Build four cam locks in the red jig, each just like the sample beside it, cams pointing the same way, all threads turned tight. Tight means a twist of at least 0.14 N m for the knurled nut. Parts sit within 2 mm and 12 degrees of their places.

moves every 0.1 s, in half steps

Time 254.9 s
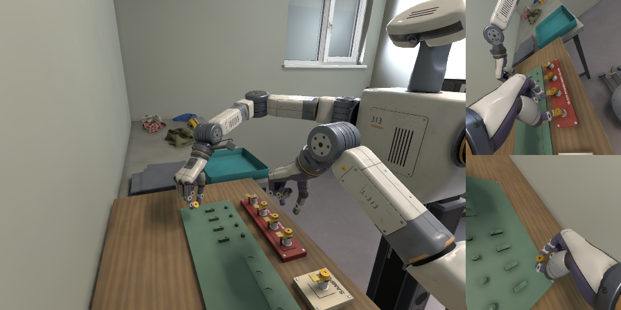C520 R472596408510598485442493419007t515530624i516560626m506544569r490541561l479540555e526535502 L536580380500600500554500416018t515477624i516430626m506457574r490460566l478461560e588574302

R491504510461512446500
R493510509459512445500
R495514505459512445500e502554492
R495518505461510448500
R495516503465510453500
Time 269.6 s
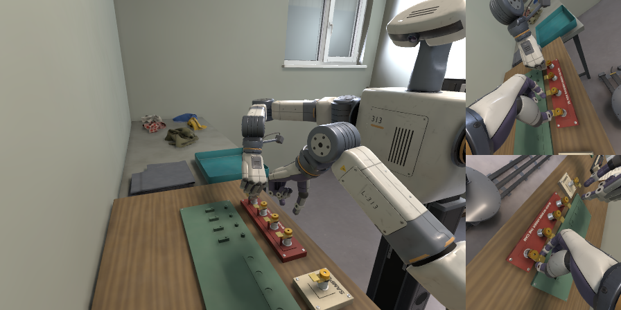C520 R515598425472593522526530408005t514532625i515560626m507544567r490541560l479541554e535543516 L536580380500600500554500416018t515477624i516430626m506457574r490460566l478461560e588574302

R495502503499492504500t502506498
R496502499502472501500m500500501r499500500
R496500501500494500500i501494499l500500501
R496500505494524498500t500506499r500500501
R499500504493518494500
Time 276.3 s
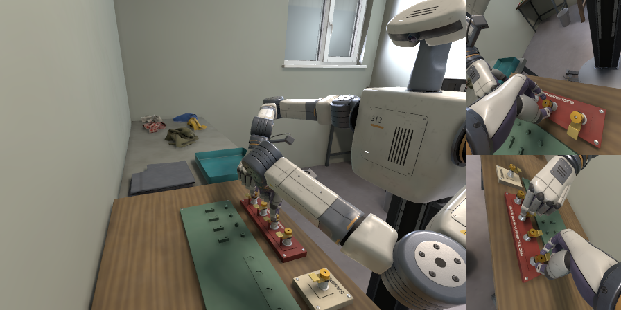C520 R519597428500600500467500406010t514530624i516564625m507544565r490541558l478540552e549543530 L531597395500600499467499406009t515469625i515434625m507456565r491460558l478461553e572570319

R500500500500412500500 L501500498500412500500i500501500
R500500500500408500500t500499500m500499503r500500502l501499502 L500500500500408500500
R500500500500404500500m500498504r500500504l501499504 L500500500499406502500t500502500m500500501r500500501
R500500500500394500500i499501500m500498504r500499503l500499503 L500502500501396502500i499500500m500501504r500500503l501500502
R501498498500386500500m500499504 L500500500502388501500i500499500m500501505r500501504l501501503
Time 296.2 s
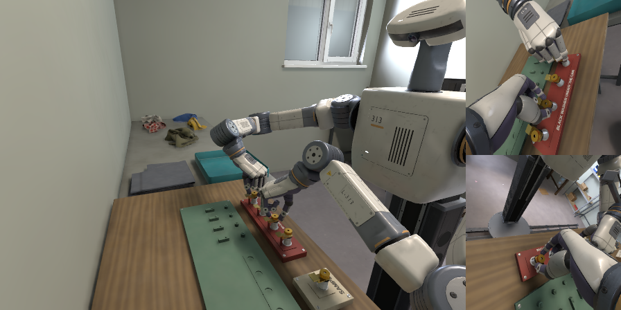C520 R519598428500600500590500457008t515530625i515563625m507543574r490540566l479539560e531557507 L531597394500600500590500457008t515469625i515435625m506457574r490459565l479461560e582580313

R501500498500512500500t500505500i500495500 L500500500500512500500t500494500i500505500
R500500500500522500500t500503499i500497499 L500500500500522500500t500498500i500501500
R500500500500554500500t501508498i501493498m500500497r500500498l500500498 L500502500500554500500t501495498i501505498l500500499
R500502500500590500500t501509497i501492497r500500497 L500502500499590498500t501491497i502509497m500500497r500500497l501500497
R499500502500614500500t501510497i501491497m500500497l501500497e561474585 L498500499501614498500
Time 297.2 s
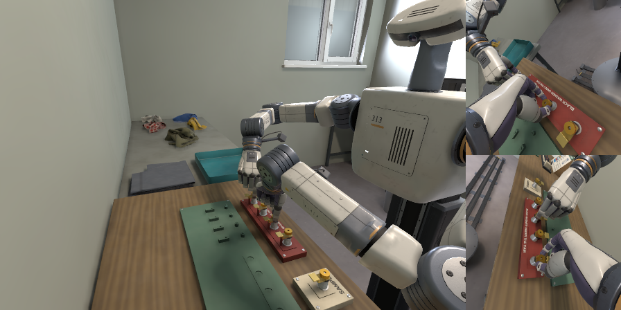C520 R519598428500600500483500401005t515533624i515562625m507544568r490540560l479540554e549549529 L531597394500600500484500401004t515466624i515437625m506456568r490460561l480461555e576571314

R500500500500586500500m500500497r500501497l500501498e509510507 L500498500500588500500
R500500500498558499500 L500498500500558500500m500500497r500499497l500500498
Rm500500497r500501498l500501498 L500500500
L500500500498504499500m500500497l500499499
hold
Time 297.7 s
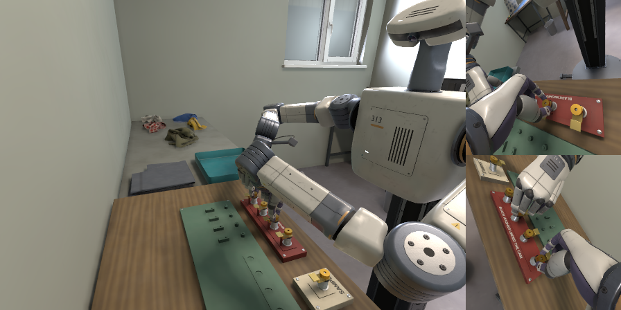C520 R519598428500600500445500417005t514532624i515562625m507544564r490541557l478541552e550551530 L531597394500600500445500417005t515467624i515438625m507456565r490459557l479460552e570568322

Rt502509498m500501498r500501499l500501499 Lm500499498r499499499l500499499
Rt501505499i501495499m500501499 Lt500496499i501504499m500499500r500499499
R498500499500498500500t499500500i500499500m500500501r500500501l500500501 L500500500500496500500t499500500i500500501m500500501r500501500l500501500
R498500499500476500500t500498500i500502500r500499501l500499501 L500500500500476500500t500502500i500498500r500501501
R500500500502444501500t500496500i500504500 L500500500500444500500t500504500i500496500
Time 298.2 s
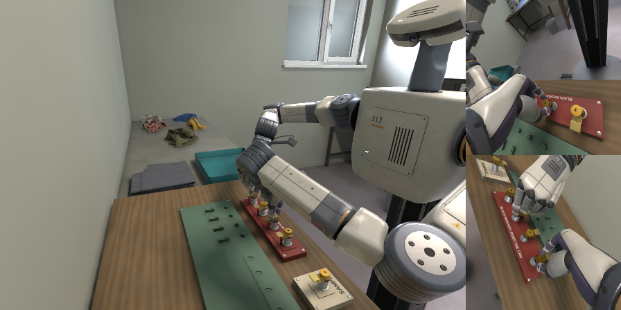C520 R519598428500600500450500414008t514531625i515563625m507544564r490541557l478541552e550551530 L531597395500600499450499414007t515468625i515436626m507456564r490459557l478460552e570568321

R500500500500418500500 L500500500499418502500
R501500498500406500500t500498500 L501500498501406502500i499498500
R498500499500400500500t500499500m500499504r500500503l501500502 L501500498502400501500t500502500m500501504r500500502l501500502
R500498500500394500500m500500506l500500503 L500502500502396501500i500501500m500501506r500502503l500499504
R500498500498388499500m500498505l501499503 L501502502500390500500m500500505r500501506l500500504
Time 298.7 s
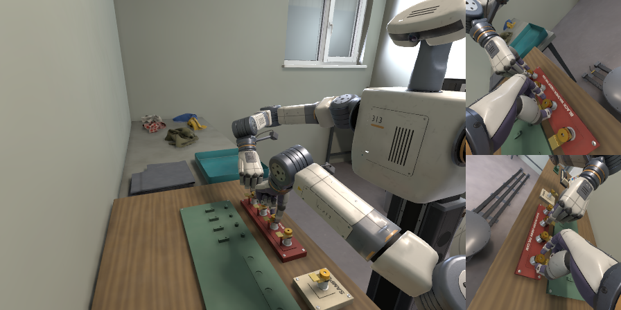C520 R519598428500600501525501403012t514528625i515566625m507543568r490541560l478541554e544553524 L531597394500600499526499404011t515472625i515433626m507457567r490460559l479461554e581573309

R500500500498382499500m500499504r500501504l500499502 L501500502500384500500m500500503
R501500498500380500500t501500500m499499503r500500504l501498503 L499498502502382501500m500500502l500500502
R501500498502398501500 L498498499501400502500m500500502r500500502
R500500500502442501500m500501502r500500502l501499503 L498498499501442502500m500500502r500500502l501500502
Rr500500502 L500500500500478500500m500500502
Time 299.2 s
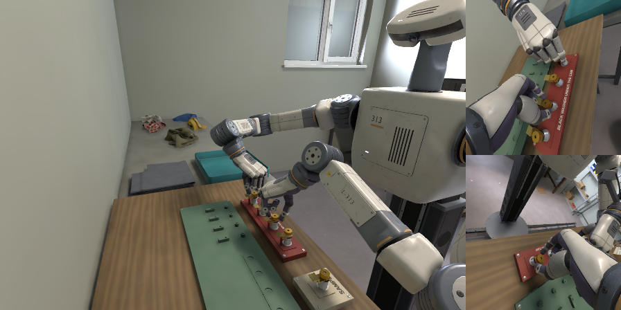C520 R519597427500600499590500456011t515528625i516566626m506542572r490541564l479538558e532559506 L531597394499600500590500455012t515472625i515434626m507457571r490460565l478460557e582578311

Lm499500502r500499501
Rm500501501r500499501l500501501 Ll500500501
Rt500505500i500495500 Lt500495500i500507500m500499502
Rt500506500 L498500499500502500500t500494500
R500500500500504500500i500495500 L500500500500506500500t500494500i500508500
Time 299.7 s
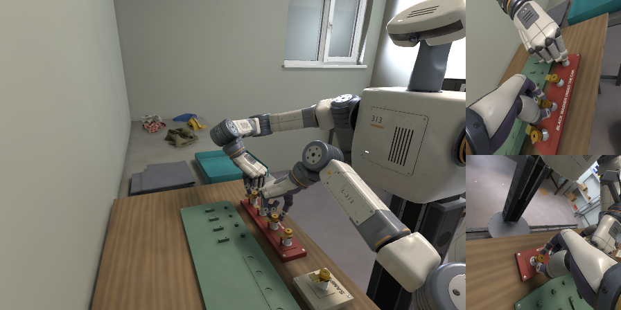C520 R519597428500600500590500457007t515531625i516563626m507544574r490540566l479539559e531559506 L531597395500600500590500457007t515469625i515438626m506457574r490460566l479461559e582578312

R500500500500512500500t500501500i500499500 L500500500500512500500t501498499i501504499
R500502500500524500500t500505498i500494498l500500499 L500500500500524500500t501494498i502508497m500500499r500500499
R500502500500556500500t500509497i501490497m500500497r500500497l500500497 L500502500498556499500t501490497i502511496m500500497r500500497l501500497
R502502501500590500500e547482571 L500502500498588499500
R501500502500610500500t501509498m500500497r500500497 L501500498500608500500m500500497r500500497e496472484
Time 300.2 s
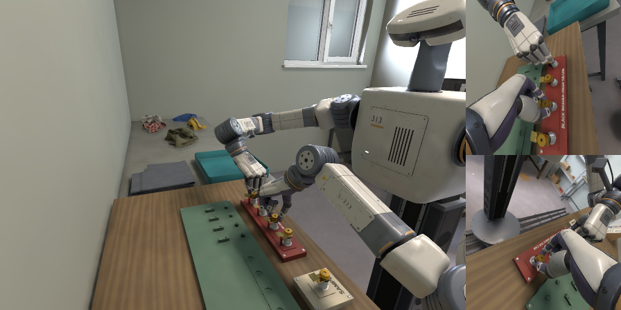C520 R519598428500600500568501427005t515532624i515562625m507544572r490540564l479539557e537557514 L531597395500600498569499427005t515468625i516440626m507456572r490460563l479461557e583575308

R499500502500614500500m500500497r500500497l501501498 L501500498502614499500m500500497r500500497l500500498
R500500500498610499500m500500497l501501498 L500500500502610499500m500500497l500500498
R500500500498602501500m500500497r500500497l501501498 L500500500501604498500m500500497r500500497l500499498
R500500500498596501500m500500497r500500497l500500498 L500498500500598500500
R500500500500594500500 L500500500500596500500m500500497r500499497l500499498
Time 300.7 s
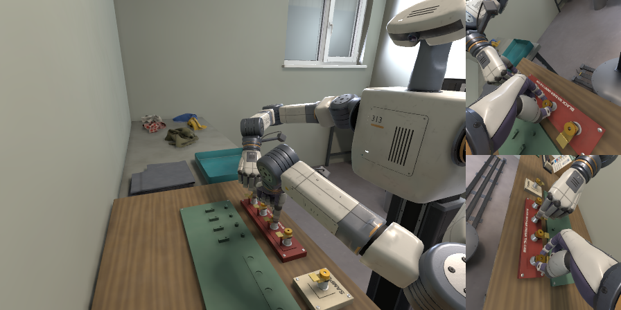C520 R519598428500600501483500401005t515533625i515562625m507544568r491540560l479540554e549551529 L531597395500600499483499401005t515468625i516439626m507456568r490460559l479460554e576569313

R500500500500588500500m500500497r499501497l500500498 L498500499500588500500
R500500500498558499500e503514497 L500500500500558500500m500500497l500499498
Rt502509497m500500497l500501498 L500498500500524500500t500491497m500500497r499499498
R498500499500506500500
Rm500501498r500502499l500501499
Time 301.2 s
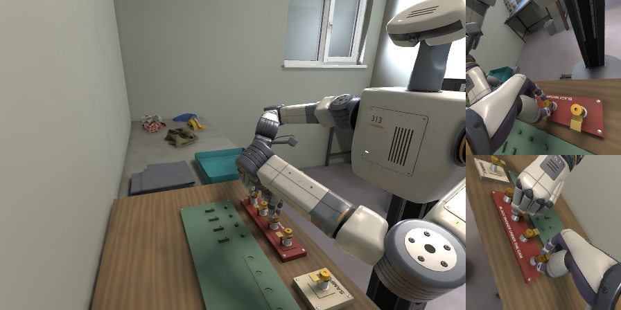C520 R519598428500600500445500417005t515533624i515562625m507544564r490541557l478541552e550552529 L531597395500600500445500417006t516468624i516439626m507456564r490458556l478459552e570567321

Lm500499499r500498499l500500499
R500500500
R500500500500498500500t501505499i501496499 Lt500495499i501505499r500499500
R500500500500496500500t499500500i500499500m500499500r500499500 L500500500500496500500t500499500i500499500m500501501r500501500l500500501
R500500500500478500500t500498500i500502500 L500500500500476500500t500502500i500498500
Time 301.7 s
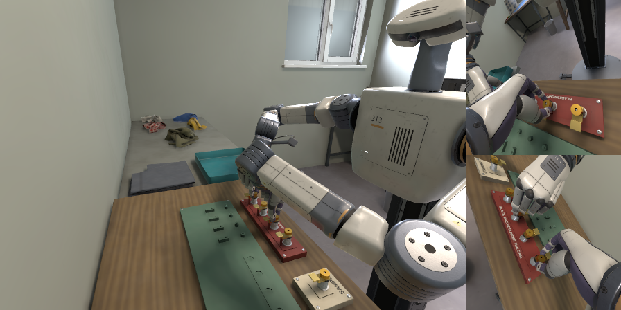C520 R519598428500600500446500416007t515532624i516562626m507545563r490542556l478542551e550552529 L531597395500600500445500416007t516469624i516439626m507455563r490457556l478458551e570567321

R500500500500444500500t500496500i500504500 L500500500500444500500t500504500i499496500r500501500
R500500500500418500500i500503500 L501500498500418500500t500504500
R498500499500404500500 L501500498500404500500i500496500m500500501r500501501
R499500498500400500500m500499505r500498503l500500503 L500502500500400500500t500501500m500502503r500500503l501502503
R500500500500394500500m500499506r500499506l500499504 L500500500502396501500i500499500m499501507r500501504l501501503
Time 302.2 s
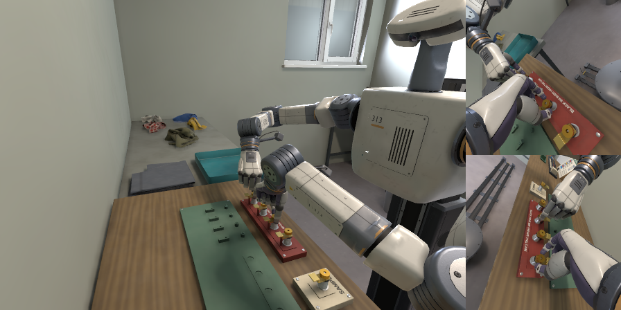C520 R519598428500600501508501400012t515528624i515565626m507544564r490541557l478542552e547554526 L531597394500600499509499400013t515473625i515433626m507457565r490459557l478459552e579571310

R500500500500390500500m499500506l501497504 L500502500502392501500t500499500r500501507l501502505e537538485
R500500500500382500500m499500503r500500503l501498504 L502500501499384502500i500501499m500499505e525548509
R501500498500380500500m500500502r500500502l500500503 L499500502500380500500m500499504r500500504l500501504
R500500500500398500500m500500502r500500502l500500503 L498498501501398502500m500500502r500500502l500500502
R500500500501442498500m500500502r500500502 L498500499501442502500m500500502r500500502l500500502
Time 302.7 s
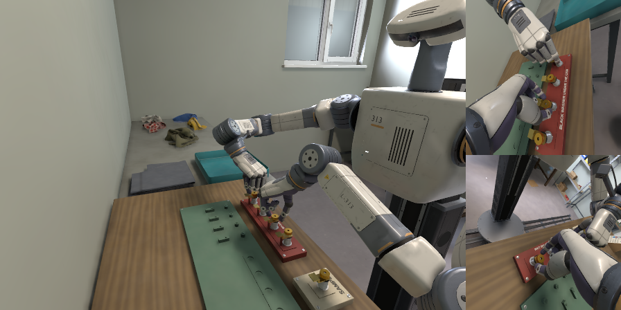C520 R519598427500600499586500449012t515528624i515566626m507543570r490540563l478540558e533560508 L531597394500600500586500449012t516472625i515434625m506457573r490460565l478461558e583579311

Rm500500502r500500502 L502500501
R502500501502498501500m500500502r500500502l500500501
Rm500500502
Rt500505500i500494500m500501503 L498500499t500495500i500503500
R498502501500502500500
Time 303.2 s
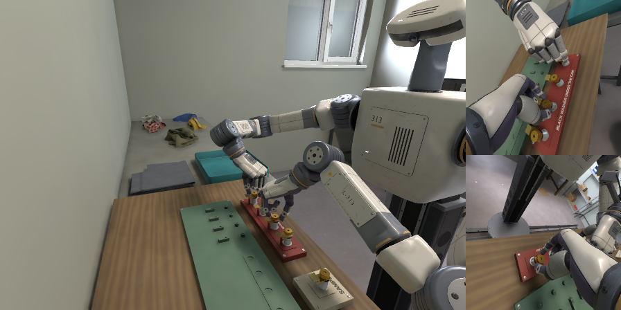C520 R519597428500600500590500457010t515529624i515565626m507543573r490540566l478539559e532560505 L531597394499600500590501457010t516471625i515434625m507457574r490460566l478461560e583580313

R498502501500504500500t500505500i500494500 L500500500501504498500t500495500i500504500
R499500502500512500500t500501499i500497499 L500500500501512498500t499495500i500504500
R500500500500524500500t500505498i501492497m500500499r500500499l501500499 L500500500498524499500t500499500i499500500
R500502500500558500500t501509497i502490496m500500497r500500497l501500497e528488547 L500500500498556499500t500495498i500504499r500500499l501500499
R500502500500594500500 L500502500498594499500t500491497i501508498m500500497r500500497l501500497
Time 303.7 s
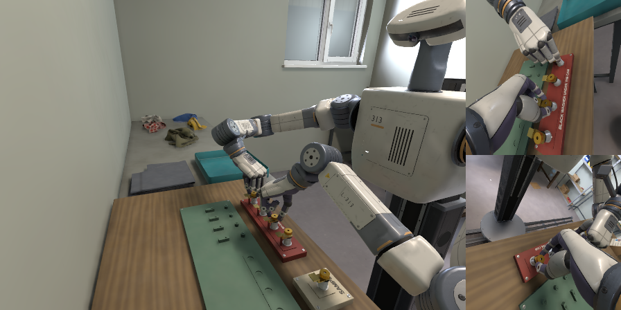C520 R519598427500600500580500440006t515531624i516560625m507544573r490540565l479539558e534559510 L531597395500600499580499440006t516467625i515436625m507457574r490460566l478461559e583578310

R499500502500614500500i501492498m500500497r500500497 L498500499500614500500t500492497
R499500502500616500500m500500497r500500497l501500498 L498498499502616499500t500492498i502509498m500500497r500500497l501500497e480478505
R499500502499610502500m500500497l501500498 L498498501502610499500m500500497r500500497l501499497
R500500500498604501500t502508498m500500497r500500497l500500498 L499500502502604499500i501509497m500500497
R500500500498598501500m500500497r500500497l500500498 L500498500500598500500m500500497r500500497l500500498
